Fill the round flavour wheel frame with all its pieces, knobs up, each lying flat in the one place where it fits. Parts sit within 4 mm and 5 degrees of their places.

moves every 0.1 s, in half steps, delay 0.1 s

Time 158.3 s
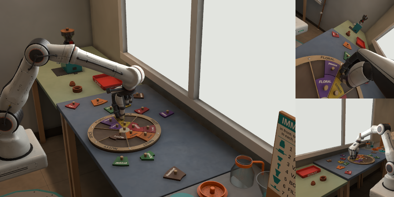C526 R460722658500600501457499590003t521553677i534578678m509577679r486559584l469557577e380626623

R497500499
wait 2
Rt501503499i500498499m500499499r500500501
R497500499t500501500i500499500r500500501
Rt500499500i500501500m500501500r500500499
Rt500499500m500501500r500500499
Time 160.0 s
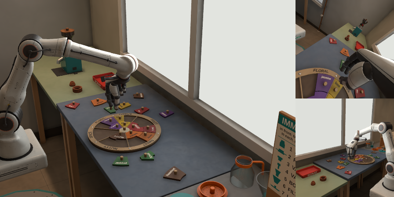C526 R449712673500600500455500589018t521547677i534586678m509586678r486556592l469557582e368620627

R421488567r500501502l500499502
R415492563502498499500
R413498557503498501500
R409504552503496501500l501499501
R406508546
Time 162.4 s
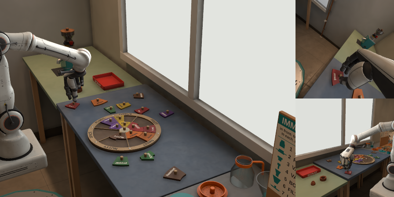C526 R393718704500600500449500586017t521547677i534586678m509586678r486557594l470555585e338613621

R500524500
R499522498t500503500i500496500m500497500
R501516497t500505500i500494500m500494500
R501510497i500494500
R500504500t500504500i500494499m500494499
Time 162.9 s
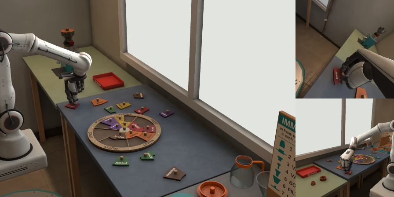C526 R393724704500600500449500586009t521551677i534581678m509582678r486557594l470555585e340614623

Rt500504500i500494500m500494500
R499500498t500499500i500496500m500498500
Rt501504499i499499499m500499499r500500499l500500499
Rt501507498i499499499m500499498r500500496l501500496
Rt501507498i499499499
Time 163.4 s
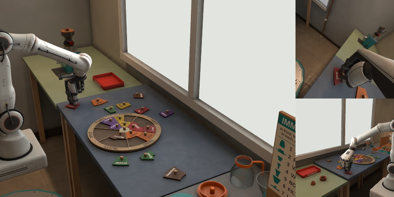C526 R393724704500600500449500586004t521552677i534577678m509578678r486557593l470555584e340614623

R500498500t501507498i499496499m500496499r500500496l501501496
R502486499r500500496l501501496
R504470499500504500500r500500496
R513454495500512500500t500506498r500501496l500501497
R525448493500522500500
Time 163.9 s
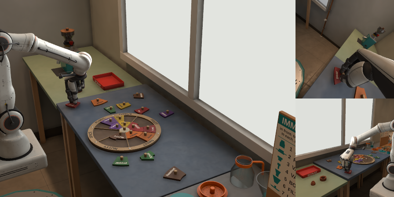C526 R394720704500600500451500587003t522554676i534577678m509578678r486557586l471556578e337613621

R536462493500530500500r499501497l500501497
R542480493500536500500
R547490488500538500500m500497498r499502498l500501498
R547494488500538500500
R547496488502538499500
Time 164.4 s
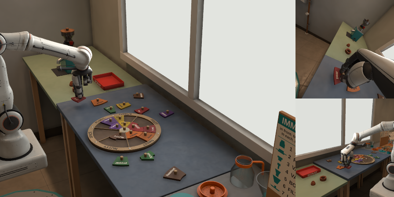C526 R405713702499600500480500598003t521553676i534577678m509578678r486559582l469558574e334613619

R545494489501538497500
R546494487499538498500
R546494487499538498500
R548494486499538498500r500501499
R547492484499538498500
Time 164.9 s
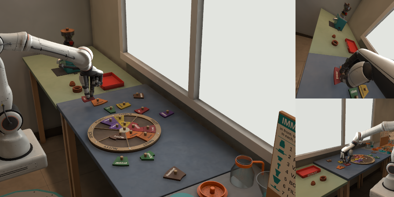C526 R418712699499600500516500599003t521553676i534577678m509578678r486559582l469558574e332613618

R546492485499538496500
R546494485500538496500
R546494485501536497500
R547494482499538498500
R546494480499538498500
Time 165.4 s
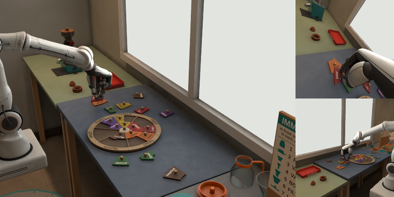C526 R430710695499600501550500587003t521553676i534577678m509578678r486560582l469558574e332614617

R546494480499538498500
R544494481499538498500
R544494481499538496500
R543496479497538497500
R541498478497538499500
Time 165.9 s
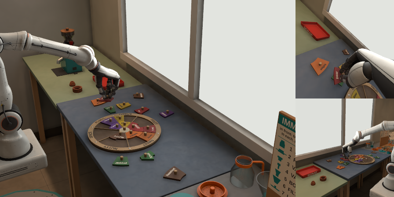C526 R443709689499600501578500563003t521553676i534577678m509578678r486560582l469558574e333613618

R541498478499538498500
R540498476499538496500
R540500476497538499500
R538502477497538499500
R538502475497538499500
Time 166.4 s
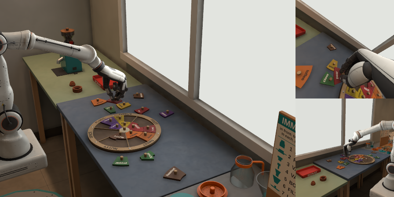C526 R454708683499600501595501531003t521553676i534577678m509578678r486560582l469558574e338613621

R536504476497538499500
R535504474497538499500
R533504475497538499500
R531502475497538497500
R529506474497538499500
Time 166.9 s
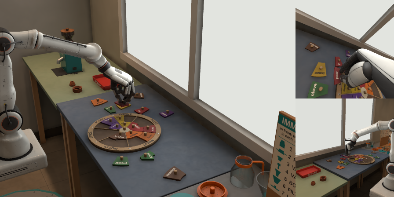C526 R464709677499600502600501496003t521553676i534577678m509578678r486560582l469558574e344614625

R529506474497538499500
R528506472497536499500
R526506473497538499500
R526506473498538501500t499506499m500497499
R524506474498538501500
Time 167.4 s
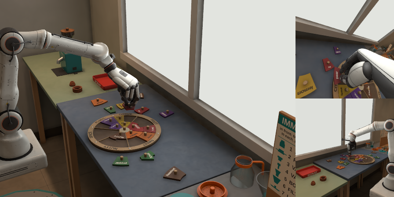C526 R472711670500600501592500461003t521553676i534577678m509578678r486560582l469558574e353616629

R522506472498538501500
R522506472498538501500
R520504473498538501500
R518504474498538501500
R518504474498538501500
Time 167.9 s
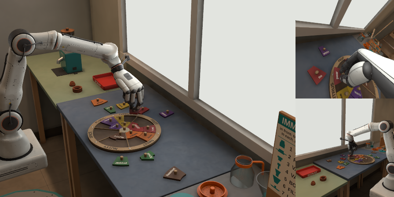C526 R478713662500600501572501430003t521553677i534577678m509578678r486560582l469558574e363619634

R518504474498536501500
R516504475498536501500
R513510478498532501500
R510518481500526500500
R506522487500516500500
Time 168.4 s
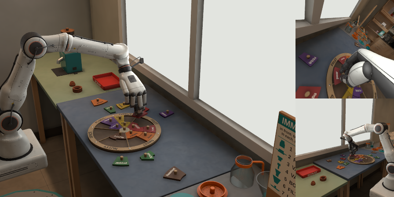C526 R483715656500600500545500411003t521553677i534577678m509578678r486560582l469558574e373624638

R502520493498508501500
R499512498
R499504498
hold
hold
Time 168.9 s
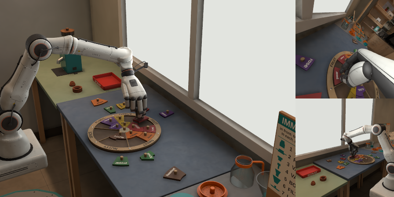C526 R483719654500600500540500408003t521553677i534577678m509578678r486560582l469558574e376626639

R498500501502502499500
R498504501
R497506499
R499508498
R499508498
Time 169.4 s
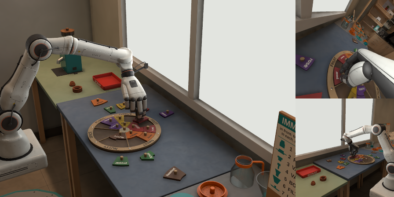C526 R483720654500600500539500408003t521553677i534577678m509578678r486560582l469558574e376626639

R497508499
R496506501500498500500
R496504501500496500500
R496500501
hold
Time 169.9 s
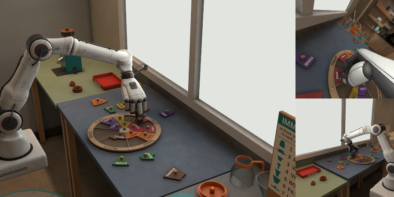C526 R483722655500600500541500409003t521553677i534577678m509578678r486560582l469558574e376626639

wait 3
R499500498t501505498i500498499m500497499
R499502498t500502500i500499500m500499500
Rt500499500i500501500m500501500
Rt500499500i500502500m500502500
R497500499t500498500i500502500m500502500
R497496499t500497500i500503500m500503500
R498486501t500494500i500507500m500506500r500499502l500499502
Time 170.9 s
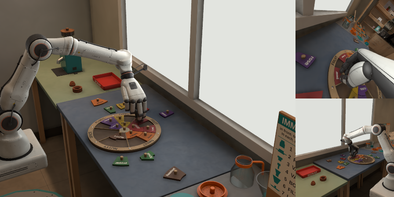C526 R483722655500600500541500409007t521552677i534579678m509581678r486560582l469558574e376626639

R500472506t500494500i499507500r500500504
R502460521t500498500r500499505l501496505
R504456539500502500500i500501500r500500505l501498507
R507466564500504500500r500500505
R508480583500506500500r500500503l500501504
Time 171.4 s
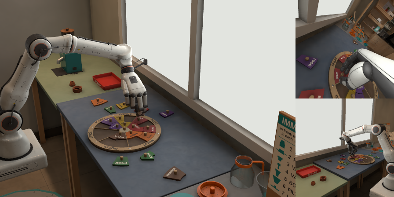C526 R484714661500600500540500408018t521547677i534586678m509586678r486559588l470555581e377627643

R510494593500506500500r500500503
R509506591500504500500r500499502l501500502
R508514578r500499502
R506520562502502499500
R503520535r500499502
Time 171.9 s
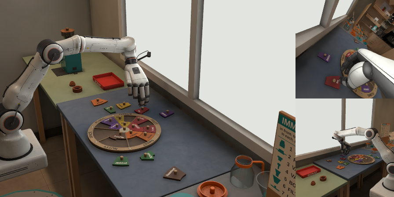C526 R486714684500600499536499407018t521547677i534586678m509586678r486558592l470555584e385639655

R502518516502502499500
R501510504
hold
hold
hold
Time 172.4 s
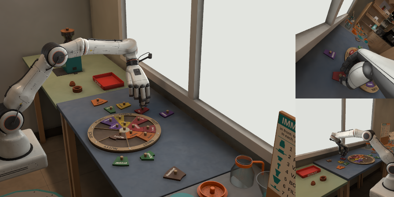C526 R487718688500600500535500406018t521547677i534586678m509586678r486557594l470555585e387640657

hold
hold
R497498499
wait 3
R499508496
R499518496
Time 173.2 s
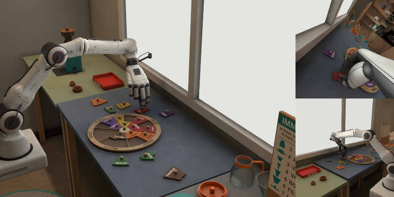C526 R487719688500600500535500406018t521547677i534586678m509586678r486557594l470555585e386640657

R499522498
R499522498t501504500i500496500m500496500
R499516498t501506500i500494500m500494500
R499510498t500506500i500494500m500494500
R499504498t500506500i500494500m500494500
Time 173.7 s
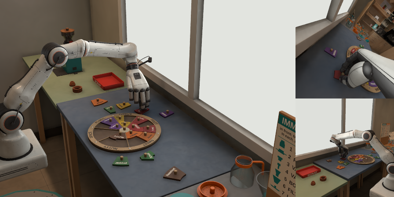C526 R487724688500600500535500406007t522552677i534580678m509581679r486557594l470555585e387641657

Rt500501499i500494499m500494499
Rt500503499i499498499m500498499r500500499
Rt501508497i499498498m500498498r500500496l500501497
Ri499499499l501500496
Rr500500496l501501496
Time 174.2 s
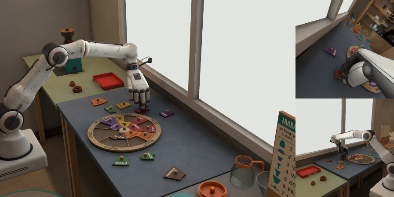C526 R487724688500600500535500406003t522554676i534579678m509578678r486557591l470556582e387641657

Ri499496499r500500496l501501496
R499486498500498500500
R499470496500494500500t500505499r500501496l500501497
R499456492500486500500r500501496l500501497
R499456485500478500500
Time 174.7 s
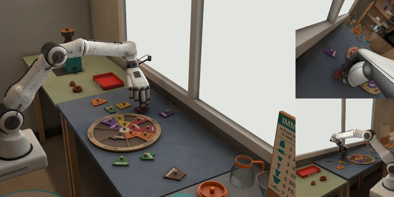C526 R487719687500600500540500408003t521554677i534579678m509578678r486558585l470558576e385638656

R501462480500470500500r499501497l500501498
R501474480500464500500
R501484480500462500500
R500492478502464499500r500502499
R500496478501464497500
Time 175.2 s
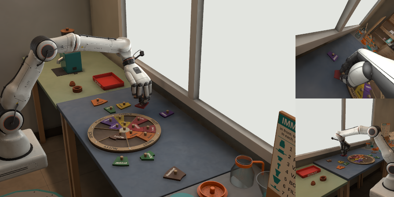C526 R487713682499600500567500426003t521554677i534579678m509578678r486559582l469559574e376629647

R500496478501462497500
R500494478499462498500
R500494478500464500500
R501496480502462499500
R500494478501462497500
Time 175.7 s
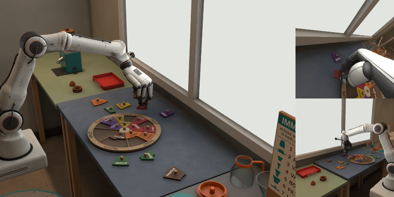C526 R488713677499600500589500455003t521554677i534579678m509578678r486560582l469559574e368622638

R500494478501464497500
R500494478502464499500
R500496478500462500500
R500494478502462499500
R500496478502462499500
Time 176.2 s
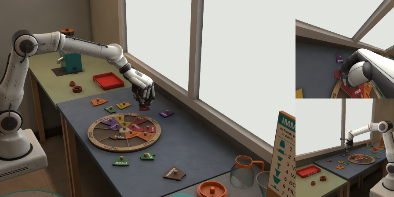C526 R488712672500600500599500489003t521554677i534579678m509578678r486560582l469559574e363619631

R500496478502464499500
R501496480502464499500
R500496478502462499500
R500498478500462500500
R501498480500464500500
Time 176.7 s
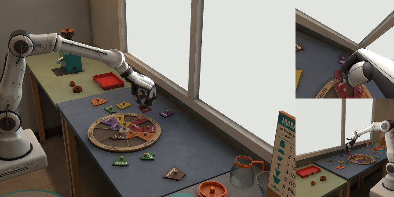C526 R489711666500600499597500525003t521554677i534579678m509578678r486560582l469559574e362618627

R502498482502464499500
R501500480503462501500
R500500478503462501500
R501500480503462501500
R499500481503464501500
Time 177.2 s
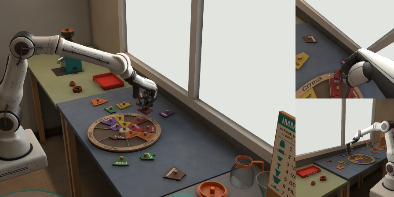C526 R489711661500600500582500557003t521554677i534579678m509578678r486560582l469559574e366619624

R501502480500462500500
R501500480500462500500
R501502480501462502500
R498502479503462501500
R500502478501462502500
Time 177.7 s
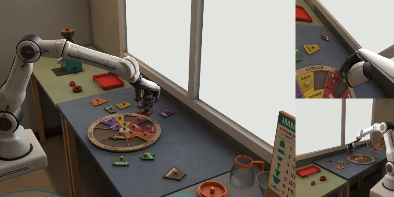C526 R490712656501600500557500582003t521554677i534579678m509578678r486560582l469559574e374622621

R501502480501464502500
R501502480501464502500
R499502481501462502500
R500502478498462501500
R500502478498464501500
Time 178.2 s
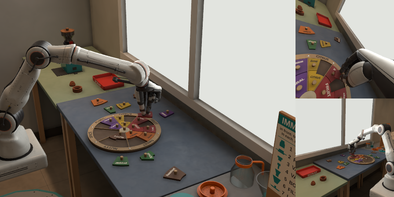C526 R491713650501600500525500597003t521554677i534579678m509578678r486560582l469559574e385629619

R499500481501464502500
R499504481501462502500
R501508480499462503500
R500512483499468503500
R499516485499474503500
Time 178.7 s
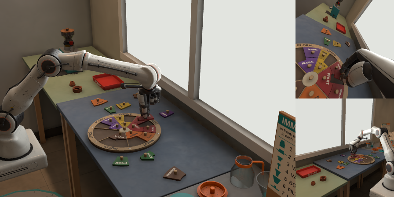C526 R491715645501600501491499600003t521554677i534579678m509578678r486560582l469559574e396637617

R498520490498482501500
R499520496498490501500
R497512499
hold
hold
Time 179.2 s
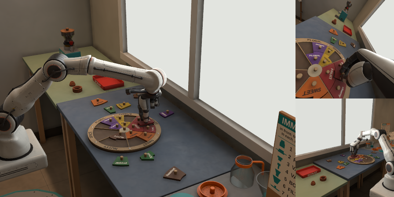C526 R491719644500600500482500598003t521554677i534579678m509578678r486560582l469559574e399641617

hold
hold
R498498501
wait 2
R496502501498502501500
R497506503499504503500
R499508503500504500500
R500508500
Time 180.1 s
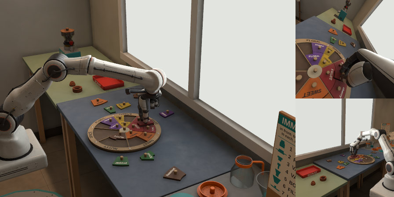C526 R491720645499600499484500599003t521554677i534579678m509578678r486560582l469559574e399641617

R497506499
R497506499500500500500
R498506501
R498504501
hold
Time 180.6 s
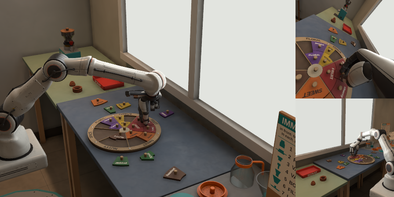C526 R491723645499600499484500599003t521554677i534579678m509579678r486560582l469559574e399641617

hold
R497500499t501505498i499497499m500499499
Rt500502500i500499500m500499500
Rt500499500i500501500m500501500
Rt500498500m500501500
Rt500498500i500502500m500502500
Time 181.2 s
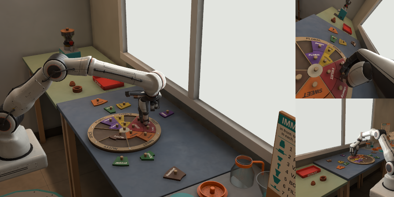C526 R491723644499600499484500599006t521553677i534580678m509580678r486560582l469559574e399641617

R498494501t500497500i500503500m500503500
R499482503t500495500i500507500m500506500r500499502l500499502
R497470510i500505500r500500504l500500504
R494460528500504500500r500500505l501498507
R490456551500508500500r500500505
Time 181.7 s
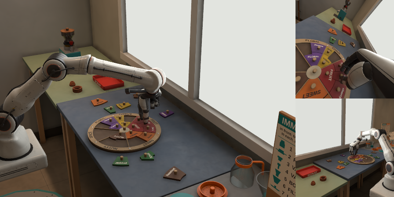C526 R491717647499600500486500599017t521547677i534586678m509586678r486560586l469558579e398640618

R485464579500510500500r500499503l500500502
R483478596500512500500r500500503l500500502
R483484607502514499500r500500503
R481482608501516497500
R480484606501516497500r500499502l501499501
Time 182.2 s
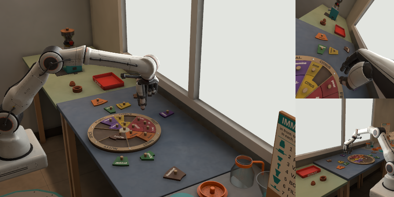C526 R487711673499600499498501600018t521547677i534586678m509586678r486559591l469557583e391634627

R481488608501514497500l501499501
R482496610502514499500r500499502l501499501
R483502607504514499500r500499502
R482508605503514497500l500500501
R483512607501516497500
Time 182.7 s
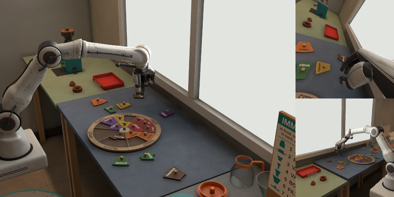C526 R482711702499600499511501599018t521547677i534586678m509586678r486558594l470555584e387632637

R483514607501516497500
R483514603503514497500
R486514591503512497500
R488516571503510497500
R491520544
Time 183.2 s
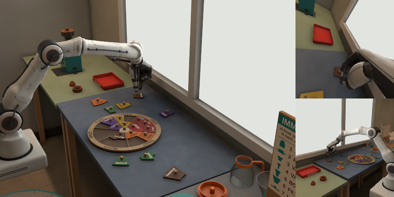C526 R478715728499600499524501597018t521547677i534586678m509586678r486557594l470555585e386634647

R497518520502504499500
R500510506502502499500
hold
hold
hold
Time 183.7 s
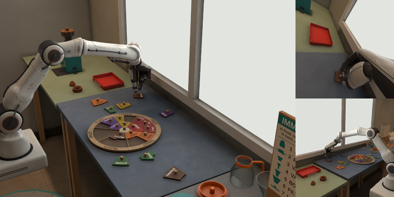C526 R478718731500600500525500597018t521547677i534586678m509586678r486557594l470555585e386635648

R499500498
hold
R499500496
R500500496
hold
hold
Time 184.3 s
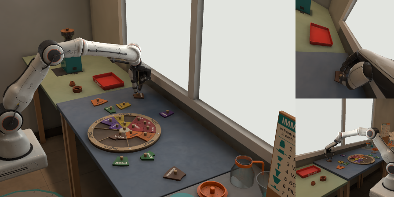C526 R478718731500600500525500597018t521547677i534586678m509586678r486557594l470555585e386635648

hold
R499508498
R499518498
R499524498
R500520500t500503500i500497500m500497500
R500516500t500505500i500494500m500494500
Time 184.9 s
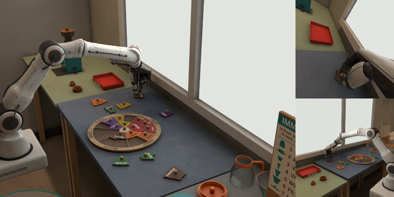C526 R478722731500600500525500597017t521547677i534586678m509586678r486557594l470555585e387636648

R497510499t500505500i500494500
R497504499t500505500i500494500m500494500
R499500498t500504500i500494500m500494500
Rt500501499i499498499m500499499
Rt500504498i499498498m500499498r500500499l500500499
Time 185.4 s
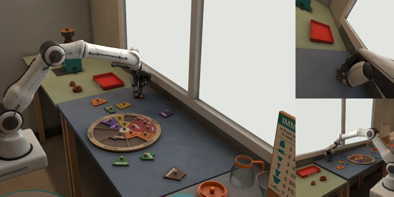C526 R478724731500600500525500597004t521552677i534578679m509578679r486557594l470555585e387636648

Rt501507497i499497498m500498498r500500496l501500496
Rt501507498i499497499
Rr500500496l501501496
Rr500500496l501501496
hold
